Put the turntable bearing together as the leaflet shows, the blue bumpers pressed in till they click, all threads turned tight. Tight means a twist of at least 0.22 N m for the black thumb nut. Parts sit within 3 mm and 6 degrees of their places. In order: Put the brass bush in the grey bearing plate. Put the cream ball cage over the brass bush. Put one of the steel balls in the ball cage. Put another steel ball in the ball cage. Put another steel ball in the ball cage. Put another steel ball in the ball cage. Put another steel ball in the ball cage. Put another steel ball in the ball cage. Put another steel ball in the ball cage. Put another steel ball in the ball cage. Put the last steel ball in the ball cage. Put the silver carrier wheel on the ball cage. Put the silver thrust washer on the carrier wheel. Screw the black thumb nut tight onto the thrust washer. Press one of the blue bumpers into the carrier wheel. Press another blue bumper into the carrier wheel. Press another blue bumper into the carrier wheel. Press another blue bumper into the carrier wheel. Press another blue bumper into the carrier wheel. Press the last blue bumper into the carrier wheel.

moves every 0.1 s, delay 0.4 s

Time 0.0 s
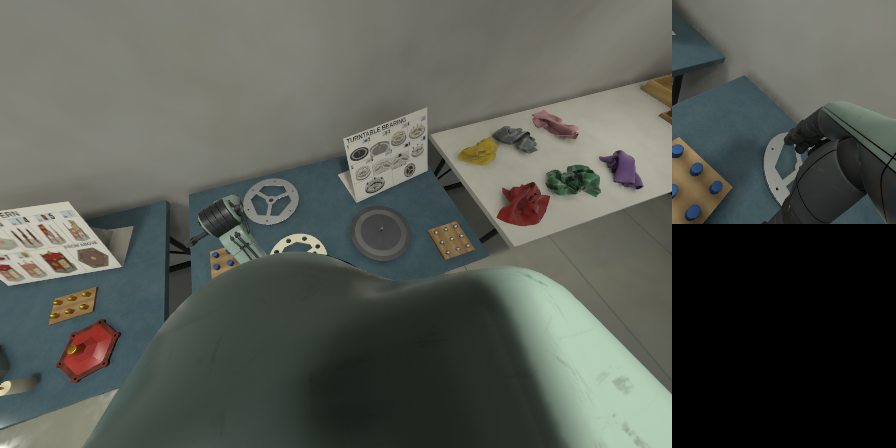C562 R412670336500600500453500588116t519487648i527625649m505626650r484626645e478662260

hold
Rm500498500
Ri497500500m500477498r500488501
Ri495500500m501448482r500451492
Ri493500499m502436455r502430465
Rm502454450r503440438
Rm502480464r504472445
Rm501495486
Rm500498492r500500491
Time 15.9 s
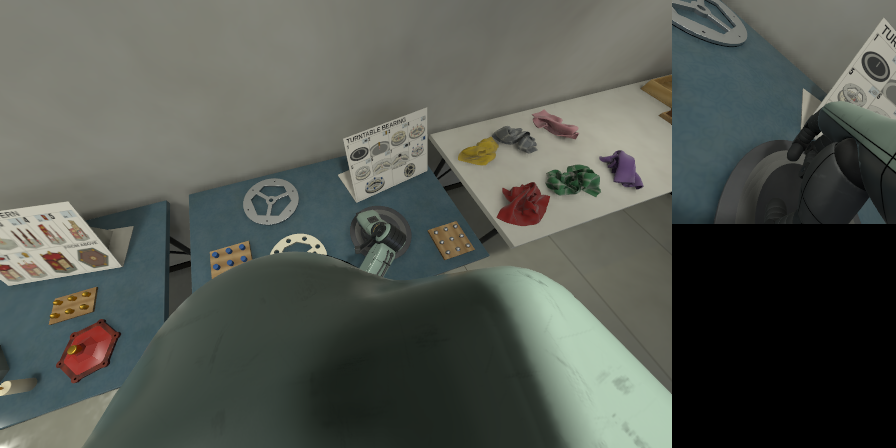C562 R524710349503600506467496594032t522521632i521591633m508553589r487549579e492664246

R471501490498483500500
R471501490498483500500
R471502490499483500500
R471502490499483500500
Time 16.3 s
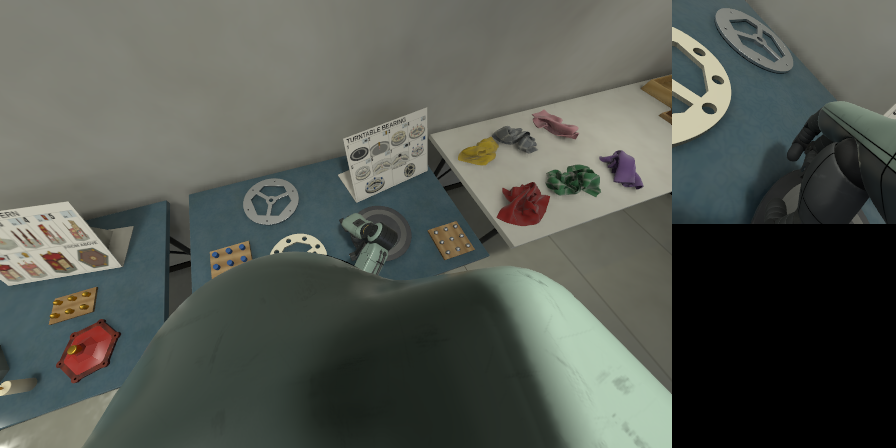C562 R511711344503600504443498582032t522521632i521591633m508553590r487549579e491664244

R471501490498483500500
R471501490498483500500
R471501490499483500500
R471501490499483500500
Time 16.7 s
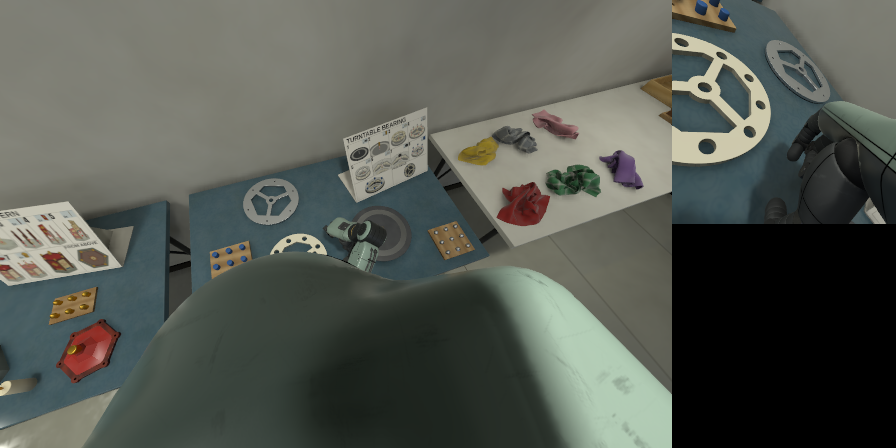C562 R498711339504600503423501564032t522521632i521591633m508553590r487549579e490664242

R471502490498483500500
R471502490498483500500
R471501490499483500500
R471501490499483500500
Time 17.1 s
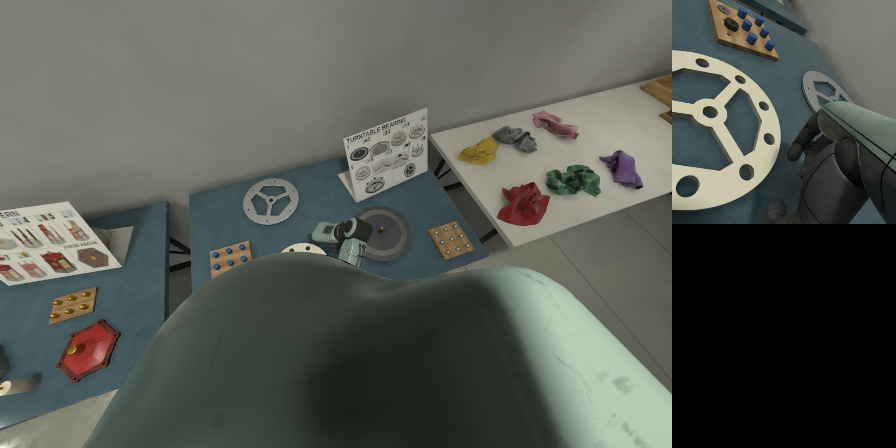C562 R485712334505600502409503542032t522521632i521591633m508553590r487549579e491664242

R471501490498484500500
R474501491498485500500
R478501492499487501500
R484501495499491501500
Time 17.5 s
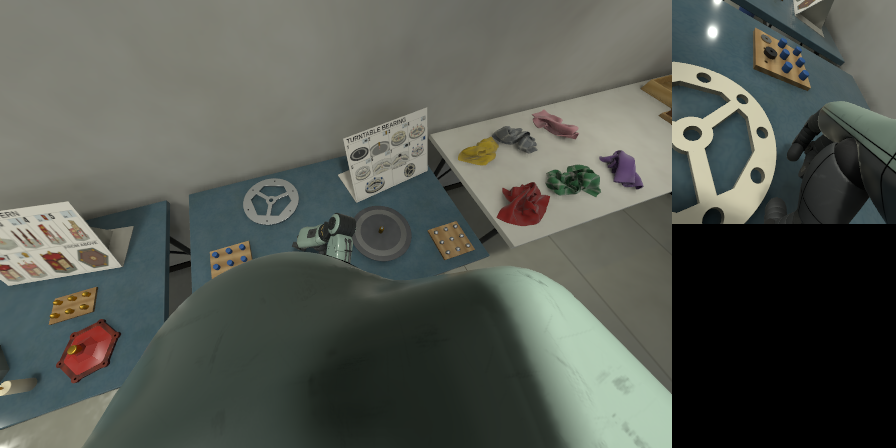C562 R472712329506600502401505516032t522521632i521591633m508553590r487549579e491664244

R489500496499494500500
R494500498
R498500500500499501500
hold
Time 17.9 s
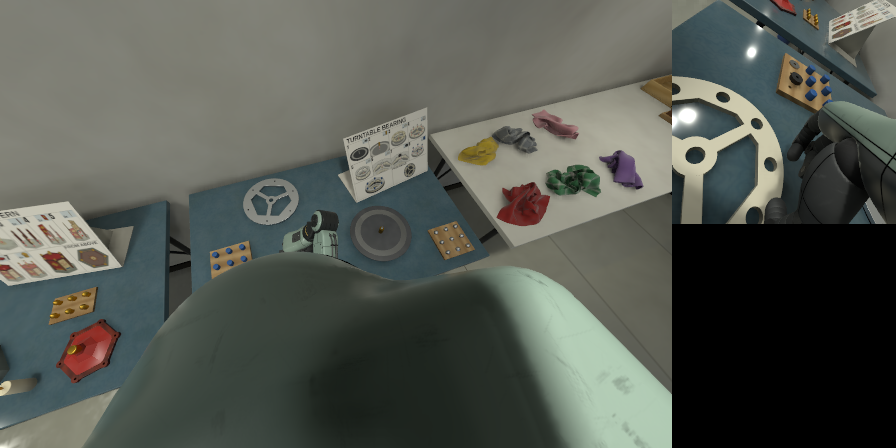C562 R460713325506600501400506493032t522521632i521591633m508553590r487549579e491664247

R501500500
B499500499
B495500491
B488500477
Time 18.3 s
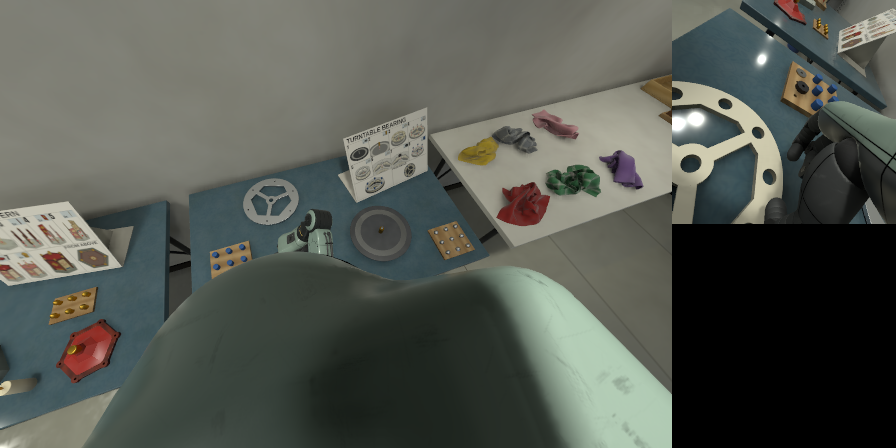C562 R457713324506600501401506487032t522521632i521591633m508553590r487549579e491664248

B481501463
B476501455
R502499499 B475501454
B478501458
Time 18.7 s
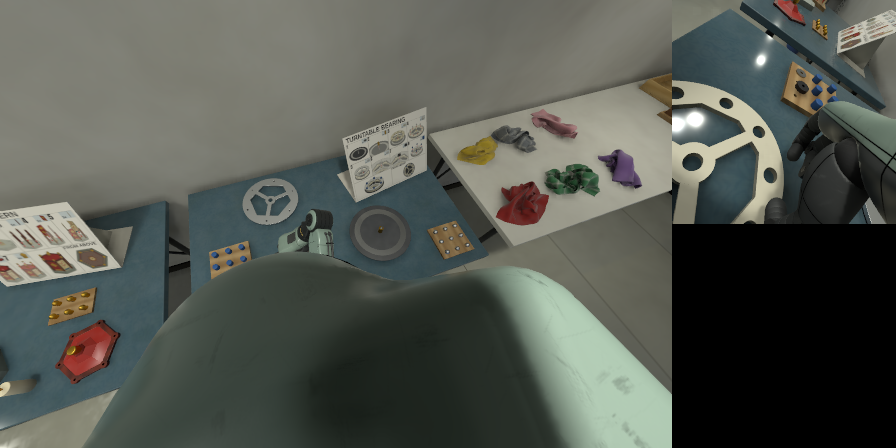C562 R458713324506600501401506487032t522521632i521591633m508553590r487549579e491664247

B484501468
R498501501 B491500483
R498501501
hold
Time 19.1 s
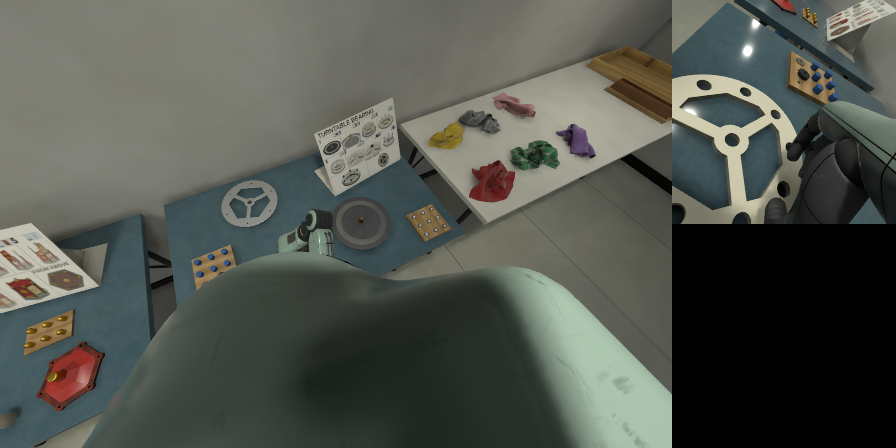C562 R457713324506600501401506487032t522521632i521591633m508553590r487549579e490664248

hold
hold
hold
R492500489500496500500
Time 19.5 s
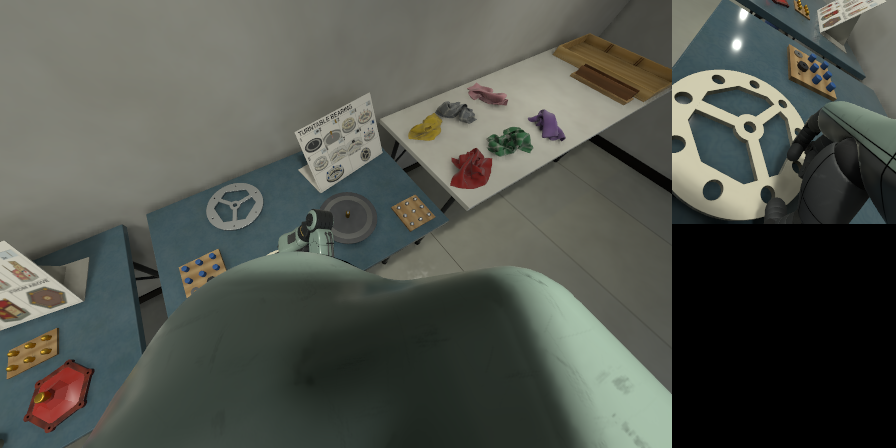C562 R457713324505600501401506487032t522521632i521591633m508553590r487549579e491664248

R483500478500493500500
R477499470500491500500
R475499466500489500500
R478500470500490501500
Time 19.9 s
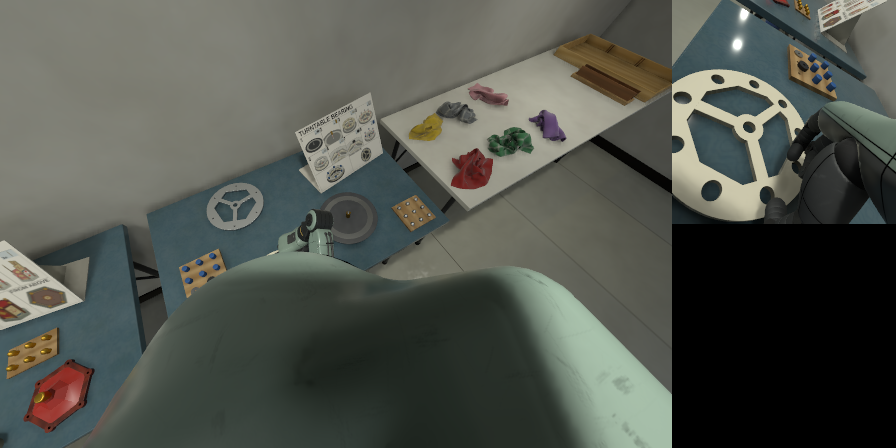C562 R457713324506600501401506487032t522521632i521591633m508553590r487549579e491664248

R483500478499492501500
R491499489
hold
R500500499500500501500
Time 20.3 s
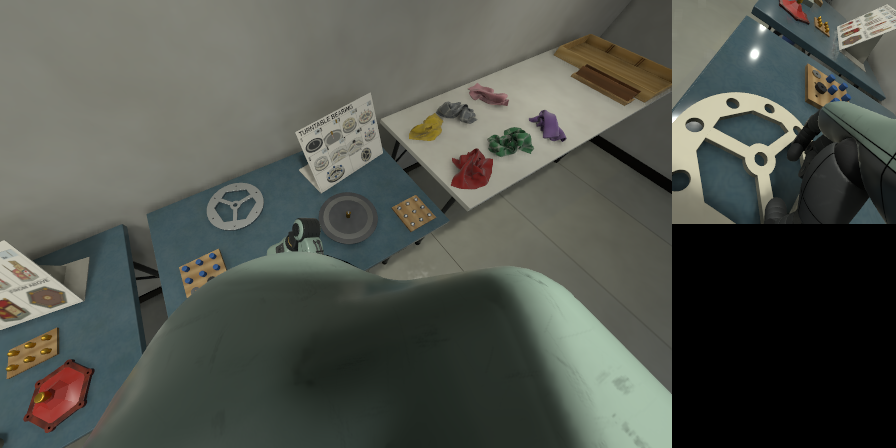C562 R448713312506600502404507473032t522521632i521591633m508553590r487549579e492664241

hold
R500502500
R499513501
R499524500
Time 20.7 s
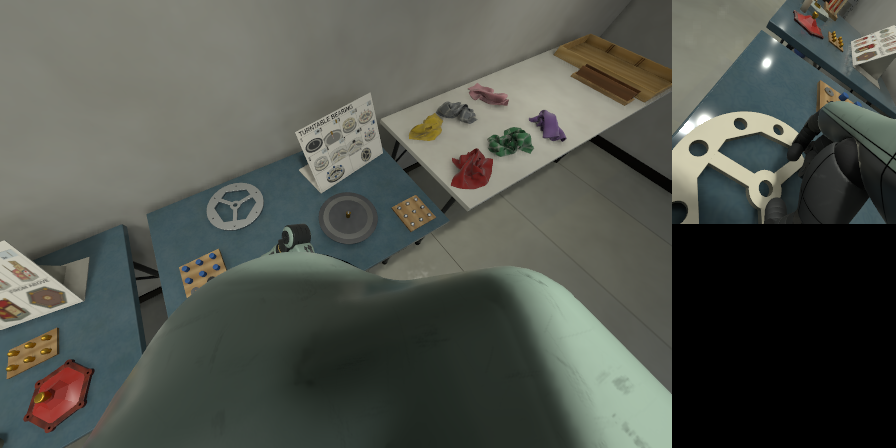C562 R443713306506600502406506467032t522521632i521591633m508553590r487549579e493664238

R500526500
R500522500
R500512500
hold
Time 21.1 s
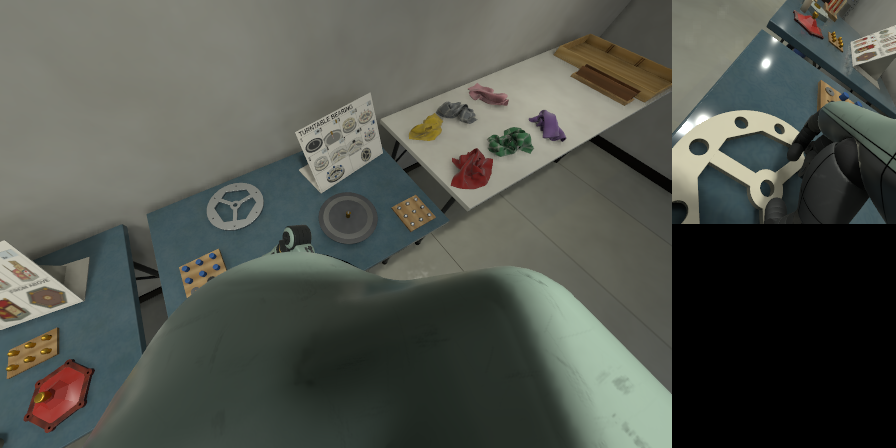C562 R443715306505600502406506466032t522521632i521591633m508553590r487549579e493664238

R500500500500500500500
hold
Rt500501497i501498497
Rt500505497i501495497
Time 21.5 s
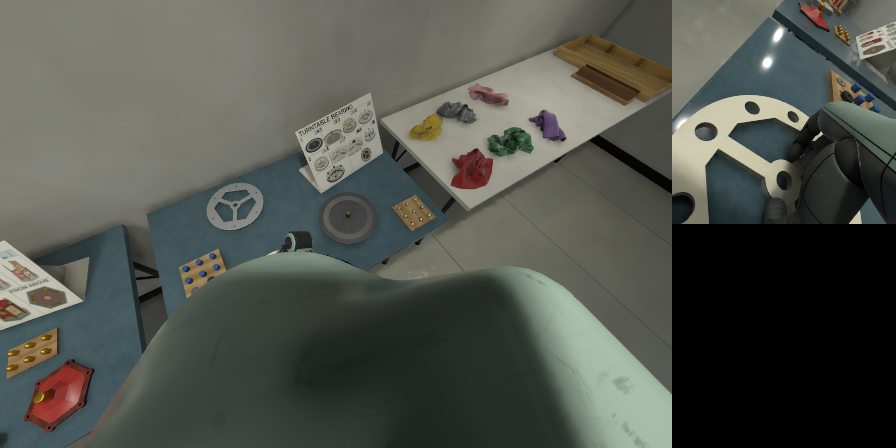C562 R443724306505600502406506466032t522521632i521591633m508553590r487549579e493664238

Ri501495498
Ri500495500
Rt500498501i501495500
Ri501495500
Ri500495500
Ri500495500
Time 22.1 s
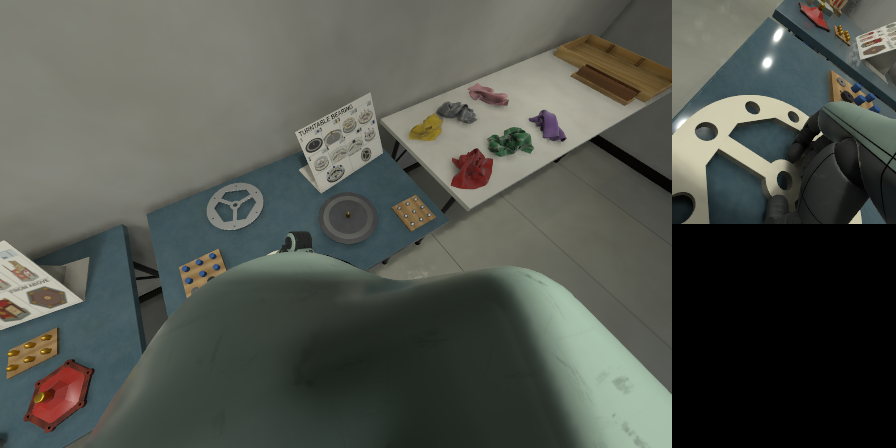C562 R443724305505600502406506466028t522524629i522588630m508553590r487549579e493664238

Ri500495500
Rt500503499i500498499
Rt501505499i501497498m500500498r500500498
Rt501505498i501496498m500500496r500500497
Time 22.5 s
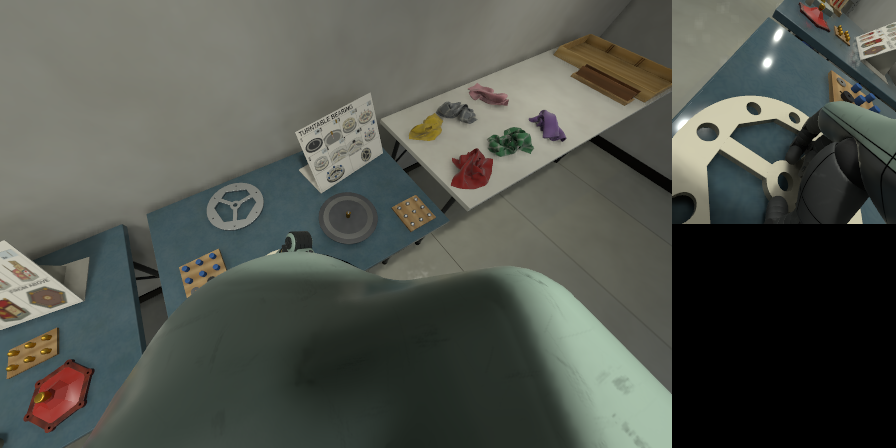C562 R443724305505600502406506466027t522522630i523583631m508553590r487549579e493664238

Rr500500497
Rm500500497r500500497
Ri501494498
Rt500503498i501493497m500500498
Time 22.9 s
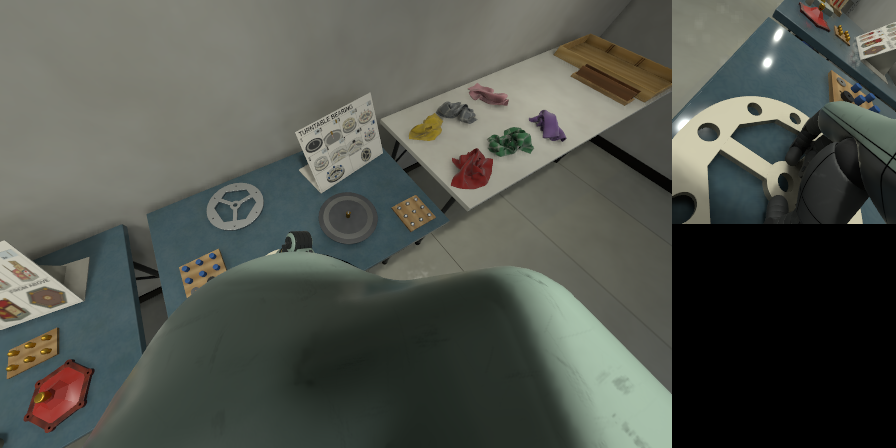C562 R443724306505600502406506466025t522524630i523582631m508553588r487549578e493664238

Rt500504498m500500498r500501499
Rt500505498i501492497m500500498r500501498
hold
Rt500505498i501490497m500500498r500500498
hold
Rt500507498i501489496m500500498
hold
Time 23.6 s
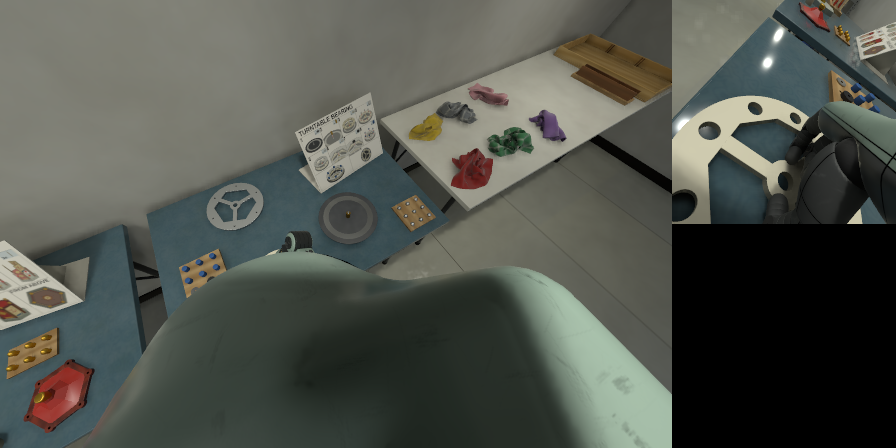C562 R443724306505600502406506466024t522525630i523583631m508553583r487550574e493664238

Rt500508497i502488495m500500498r500501498
hold
R500500500t501509496i503487494
R500498500
R500496500t500510496i502485493m500501498r500501499
R500493501500501500500
R501489502500503500500t499511496i502484493m500501498r499501498
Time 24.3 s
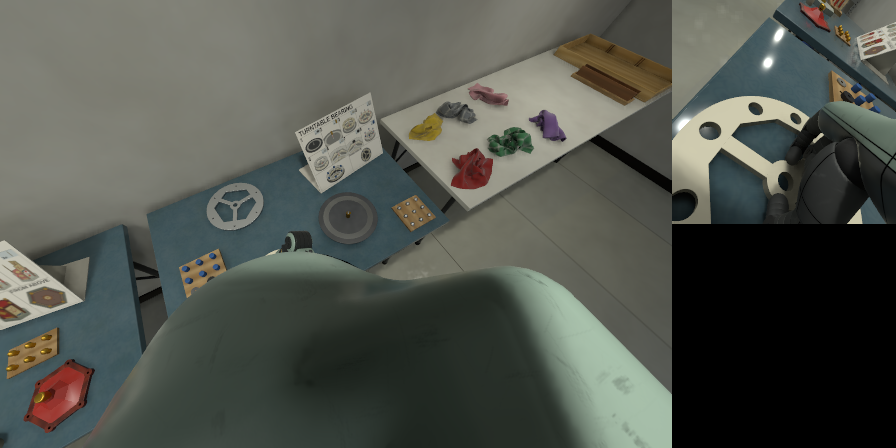C562 R443724306505600502406506466024t522525630i523583631m508553579r487550570e493664238

R503486504500505500500
R507485507500508500500
R510487510500510501500
R513490514500513500500
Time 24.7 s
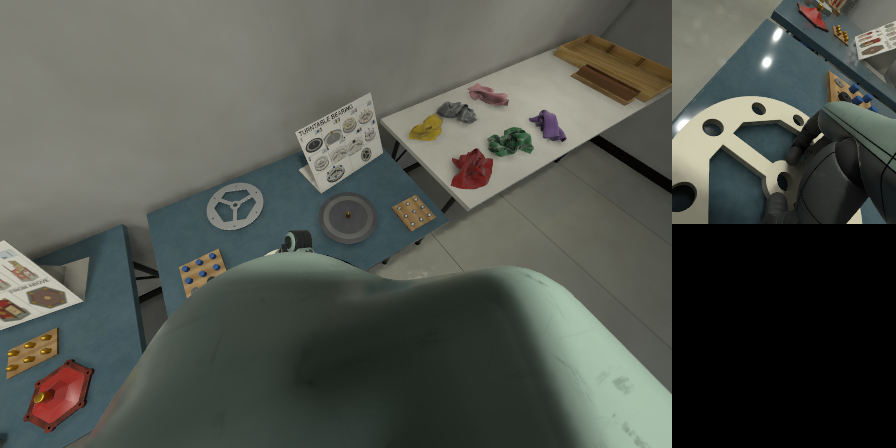C562 R443722306506600502406506467024t523525630i523583631m508554577r487551569e493664238

R515493516500515500500
R516495517500516500500
R517495517501517499500
R517495517501517499500
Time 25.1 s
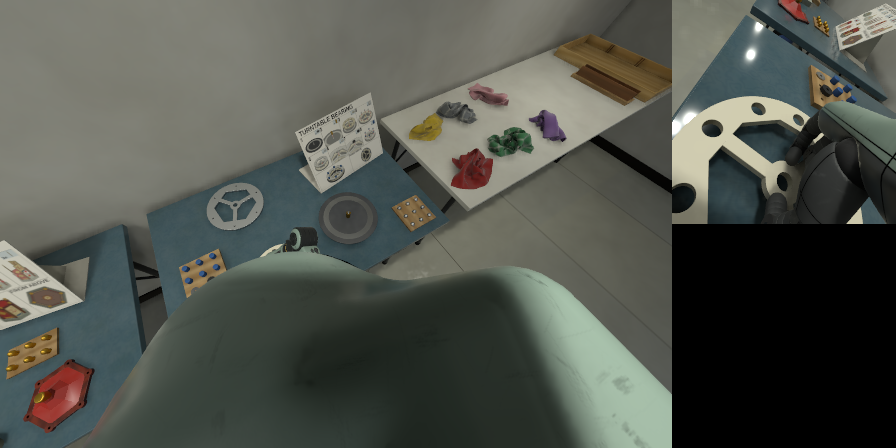C562 R447717309505600501402505480024t523525630i523582631m508554577r486552568e493664237

R516495516500517500500
R516495517500517500500
R517495517501517499500
R517495517501517499500t498512495m500500499r500500499
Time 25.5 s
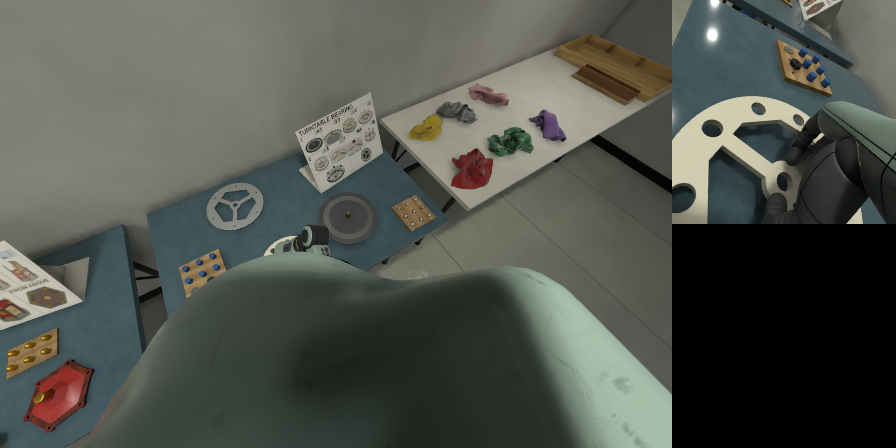C562 R454714317505600500400505506024t523525630i523582631m508554577r486552568e492664236

R516495516501517500500
R516495517501517500500
R516495517500517499500
R516495517500517499500
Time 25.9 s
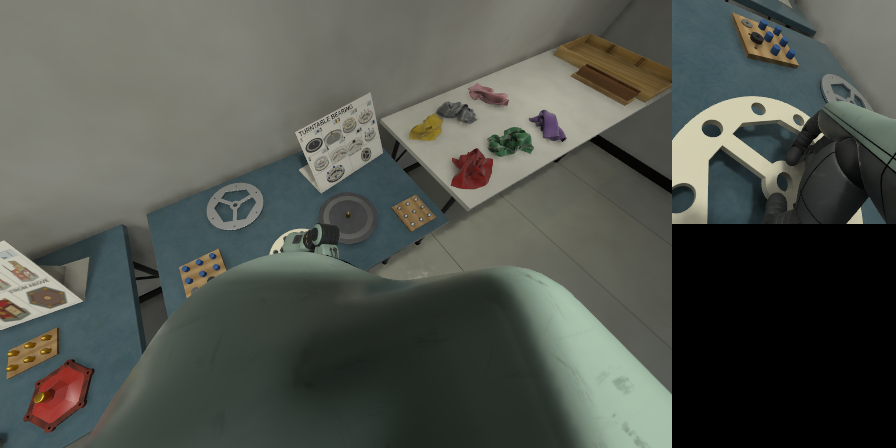C562 R462713325505600498406505532024t523525630i523582631m508554577r486552568e491664235

R517495517501518500500
R517495517501518500500
R516494517501517499500
R516494517501517499500
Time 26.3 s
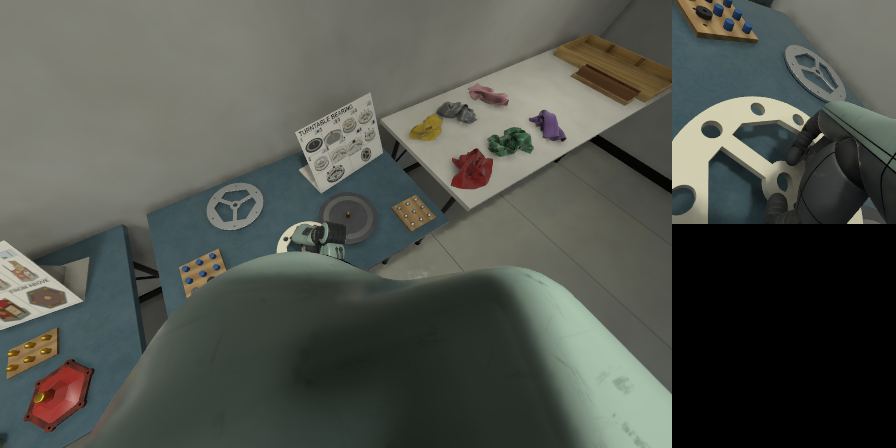C562 R469711332504600497418505556024t523525630i523582631m508554576r486552567e491664236

R516495517500517500500
R516495517500517500500
R517495517501517499500
R517495516501517499500
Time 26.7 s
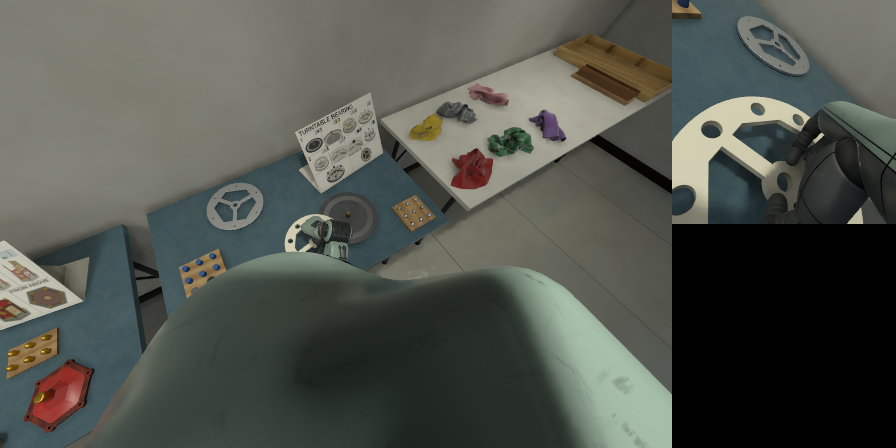C562 R476709340503600497436504577024t523525630i523582631m508554576r486552567e490664237

R516494517501517500500
R516494517500517500500
R516495516500517500500
R516495517501517499500
